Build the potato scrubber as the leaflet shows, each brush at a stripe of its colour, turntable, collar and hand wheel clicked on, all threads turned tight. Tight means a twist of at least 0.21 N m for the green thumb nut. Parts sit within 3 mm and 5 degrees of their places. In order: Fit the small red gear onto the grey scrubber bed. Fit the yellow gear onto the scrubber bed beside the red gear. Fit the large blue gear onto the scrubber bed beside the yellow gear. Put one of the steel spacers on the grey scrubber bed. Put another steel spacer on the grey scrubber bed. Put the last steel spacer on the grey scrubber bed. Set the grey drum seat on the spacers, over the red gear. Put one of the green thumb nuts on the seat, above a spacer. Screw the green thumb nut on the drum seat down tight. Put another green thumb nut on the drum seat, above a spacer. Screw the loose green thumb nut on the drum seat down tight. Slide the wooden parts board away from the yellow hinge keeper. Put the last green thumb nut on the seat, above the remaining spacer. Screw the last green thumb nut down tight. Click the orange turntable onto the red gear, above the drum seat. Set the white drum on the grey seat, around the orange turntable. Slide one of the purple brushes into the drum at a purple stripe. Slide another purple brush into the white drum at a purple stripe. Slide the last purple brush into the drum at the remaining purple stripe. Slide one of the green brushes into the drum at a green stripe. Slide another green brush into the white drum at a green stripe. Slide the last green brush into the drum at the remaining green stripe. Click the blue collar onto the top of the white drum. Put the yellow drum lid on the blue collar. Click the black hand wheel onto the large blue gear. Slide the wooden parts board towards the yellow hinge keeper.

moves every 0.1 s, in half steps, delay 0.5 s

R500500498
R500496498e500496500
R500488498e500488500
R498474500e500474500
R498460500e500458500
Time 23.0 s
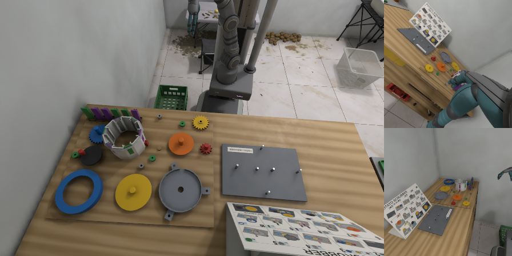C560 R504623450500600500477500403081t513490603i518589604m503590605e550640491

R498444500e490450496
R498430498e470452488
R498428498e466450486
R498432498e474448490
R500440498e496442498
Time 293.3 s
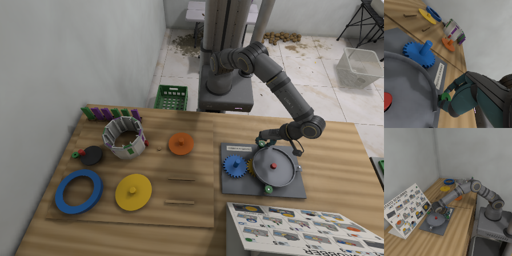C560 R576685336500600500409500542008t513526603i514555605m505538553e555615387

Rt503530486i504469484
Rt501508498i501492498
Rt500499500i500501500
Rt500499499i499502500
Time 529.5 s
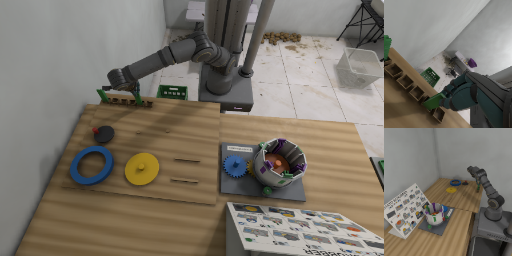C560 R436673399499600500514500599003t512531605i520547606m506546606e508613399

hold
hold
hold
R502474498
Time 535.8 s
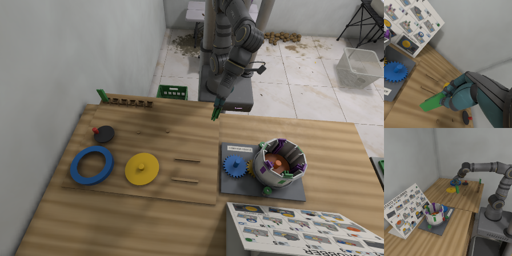C560 R527633348487599506454500411000t512533604i519546606m506546606e533595447

R562486465500446502500
R560488466500444502500
R560490466500444502500
R560490466500444502500
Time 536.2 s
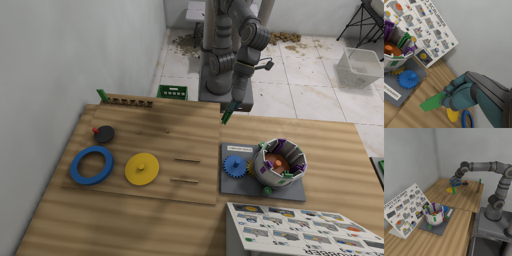C560 R535631343484599504477500403000t512533604i519546606m506546606e533594444

R560492466500446502500
R560492466498446502500
R560494466498446500500
R560496468498446500500
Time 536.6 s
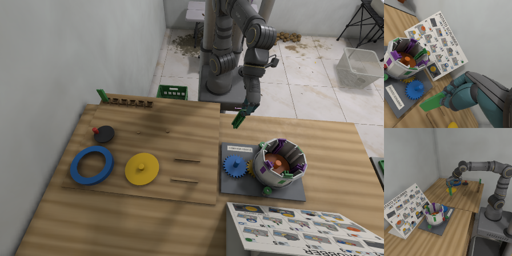C560 R545629338482598499506500400000t512533604i519546606m506546606e533594441

R560498468498446502500t502517493m498489494
R560502466498444502500
R560508466498444502500
R556520466498446502500
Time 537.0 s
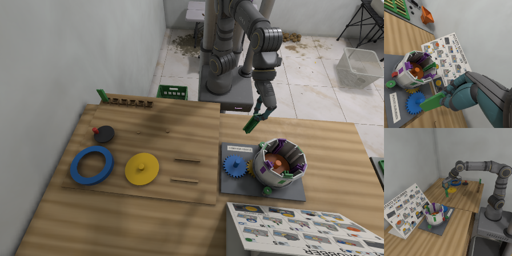C560 R554628333482598494534501406000t512533604i519546606m506546606e535593435

R554532470498450500500
R540546476498462500500
R526554484500474500500
R512544492
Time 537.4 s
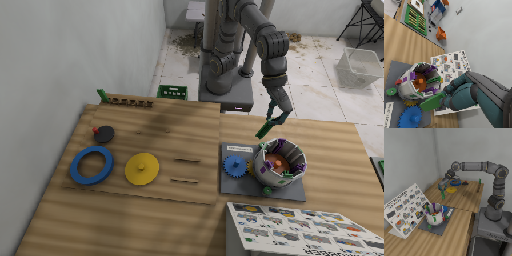C560 R564627328484598488560500420000t512533604i519546606m506545605e538593429

hold
hold
R498502500
hold
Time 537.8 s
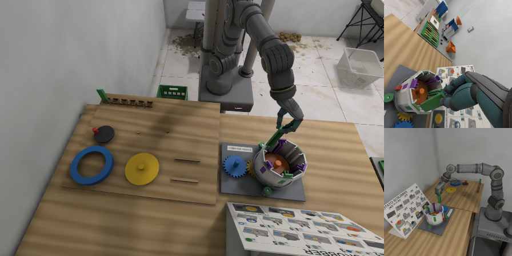C560 R572633323487598484579500438000t512533604i519546606m505545605e544595421

R498500500
R498500500498500500500
R498498504494496496500
R496498506490492494500
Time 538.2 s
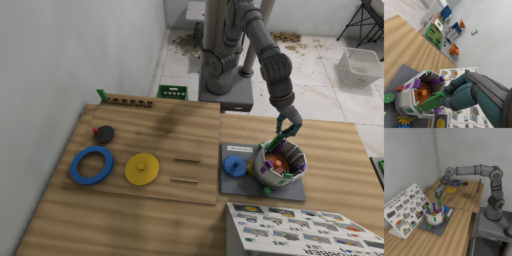C560 R573637322487598484580501440000t512533604i519546606m505545605e544595420

R496500508490490494500
R496506506492492496500
R496510504
R496512504
R496508506
R494504510
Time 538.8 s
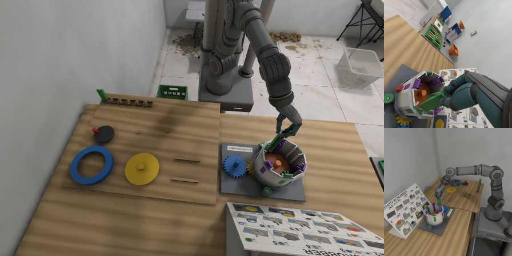C560 R573637323488598481581498441000t512533604i519546606m505545605e543594422

R494502514
R494502512
R496504508
R496508502502500498500
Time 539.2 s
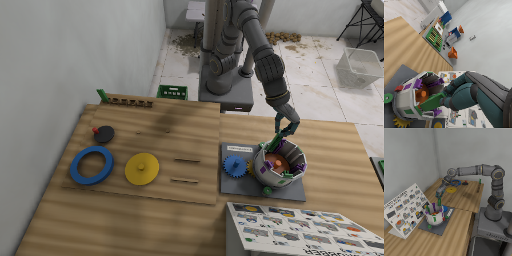C560 R572638324491597478583495444000t512533604i519546606m505545605e542594424

R496508494506500496500
R494510490510502494500
R492508486512502492500
R492508486512502492500
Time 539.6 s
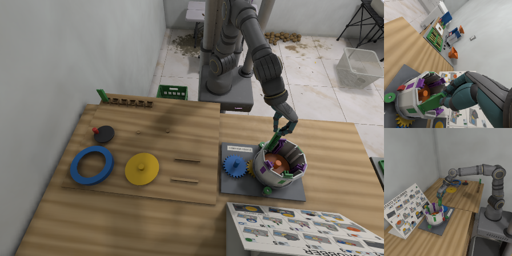C560 R572639326491597477583495444000t513533604i519546606m505545605e541594426

R492506486512502490500
R492508484512502490500
R492508484512504490500
R492508484512504492500
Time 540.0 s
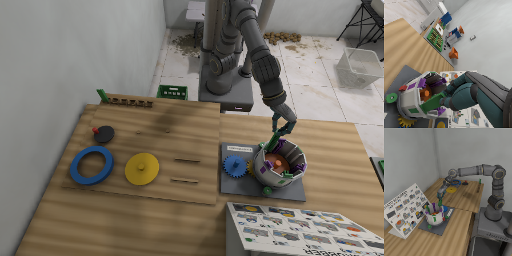C560 R571640325492598479583495444000t513533605i519546606m505545605e541594424

R490508486512502492500
R492506486512502492500
hold
R496502494
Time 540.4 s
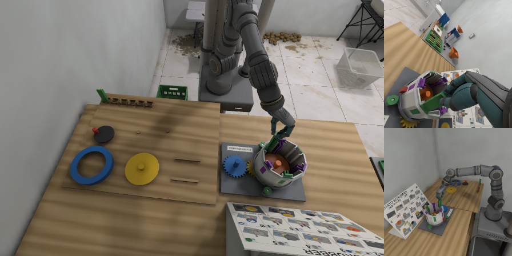C560 R571641323497599486582495443000t513533605i519546606m505545605e543595420

hold
hold
R498518498
R498536498
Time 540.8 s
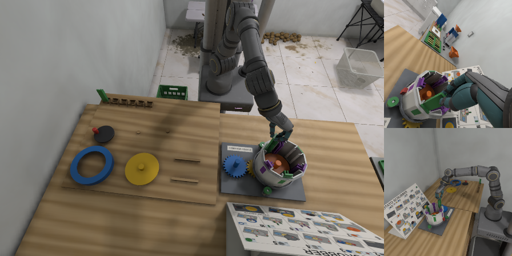C560 R570643321501600493581495441000t513533605i519546606m505545605e545596415

R498558498
R498568500
R498568500t501517493m499490495
R498562500
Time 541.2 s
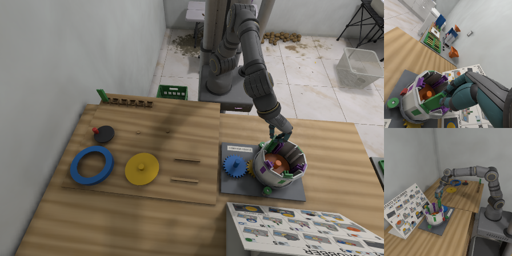C560 R569643321502600494580495441000t513533605i519546606m505545605e545596415

R498544500
hold
hold
hold
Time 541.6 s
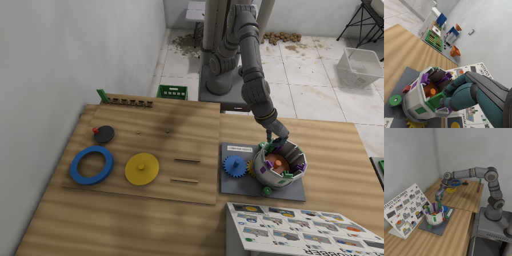C560 R570651321502600494581495441000t513533605i519546606m505545605e545597414

hold
hold
hold
hold
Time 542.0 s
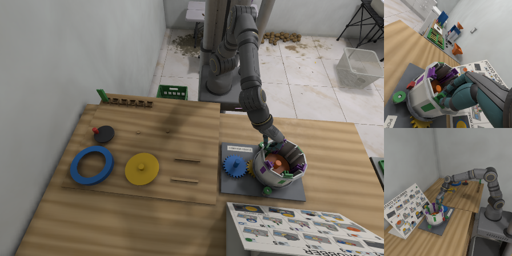C560 R569658321502600494581495441000t512533604i519546606m505545605e545597413

R500498500
hold
hold
hold
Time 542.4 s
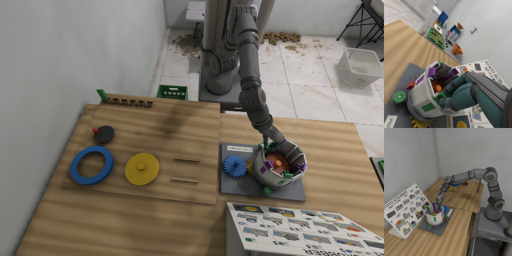C560 R569658321502600494581495441000t512533604i519546606m505545605e545597413

Rt500513495i499493497m500493496
R498498500t500504499i500497499m500497499
Rt500499500i500501500m500501500
Rt500499500i500502500
Rt500499500i499503500m499502500
Rt500498500i499503500m500502500
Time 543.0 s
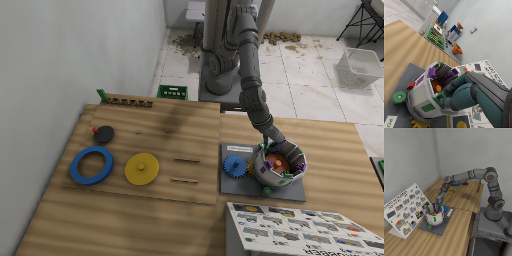C560 R570658321502600494581495441000t512533604i519546606m505545605e545597413

Rt500495500i500506500m500506500
Rt500494500m500506500
Rt501496500
hold
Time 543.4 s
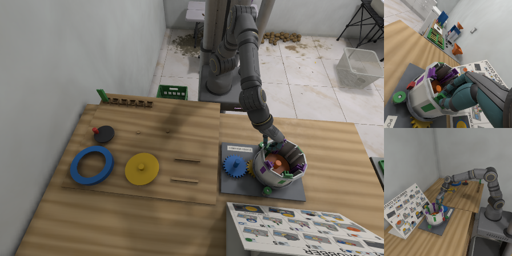C560 R569658321502600494581495441004t512531605i520547606m505547606e545597413

hold
hold
hold
hold
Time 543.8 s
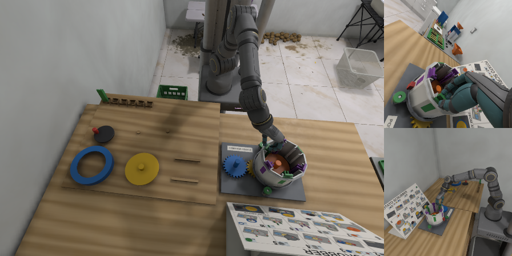C560 R569658321502600494581495441012t512527605i519552606m505551606e545597413

R492476502500502500500t500498500i500502500m500502500
R478456508500504500500
R444448524498510500500
R408460543498516500500
R378476557496520502500
R365490565496524502500
R359498567496524502500
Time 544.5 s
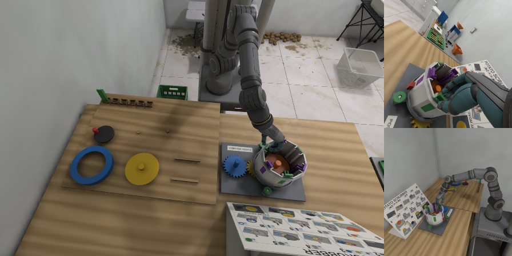C560 R569657321502600494580495441017t513525605i520554606m505554606e545597413

R359504569496526502500
R359506567496524504500e463500574
R359508567496526504500e467502570
R359510567496524504500e473504562
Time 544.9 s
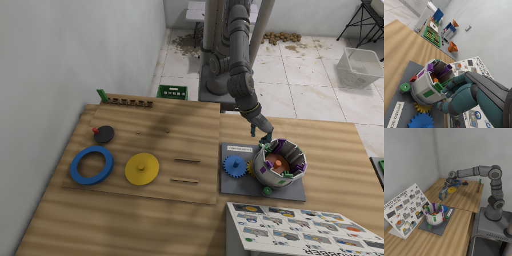C560 R556651327501600492575494435020t513523605i520555606m505556606e541595421

R359512567496526504500
R359512567496524504500
R359512567496526504500
R359512567496524504500
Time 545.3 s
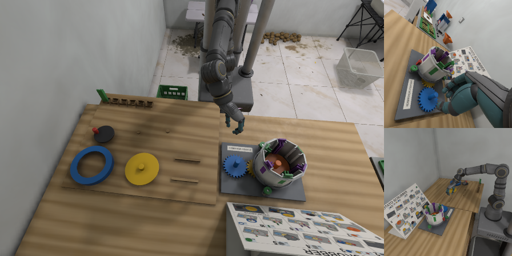C560 R532651338498599489565493424020t513523605i520555606m505556606e533593436

R359512567496526504500
R359514567496526504500
R359514567498526506500
R359514567498526506500
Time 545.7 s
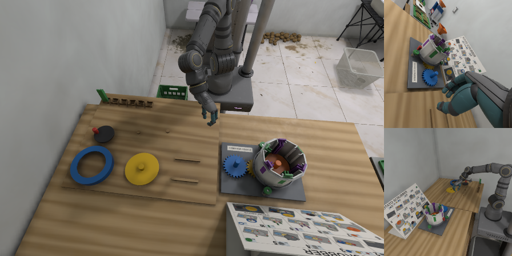C560 R513653347496599487556492417020t513523605i520555606m505556606e531594442

R359516565498526506500
R361514565498526506500e513498376
R359512565496524506500e505510338
R359510565496524508500e483526330
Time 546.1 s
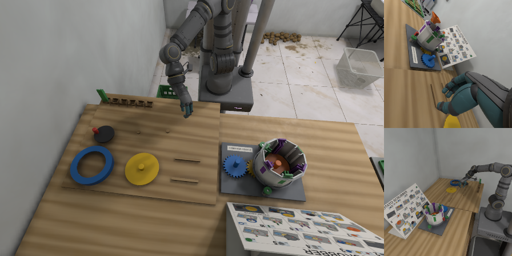C560 R491654358492599485544490411020t513523605i520556606m505556606e530595445

R357514565496524508500
R357520565496526506500
R357522565498526506500
R359520567498526506500
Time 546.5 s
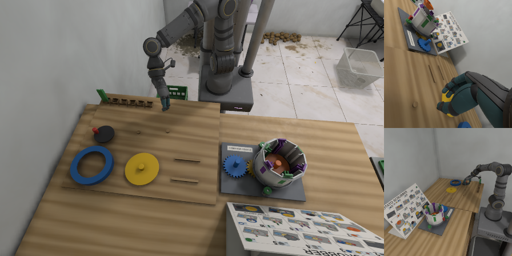C560 R470657368489598486532490406020t513523605i520556606m505556606e531594436

R359520567498526506500
R359520569498526506500e390564487
R359520569498526506500e390568503
R361518567498526506500e392572517
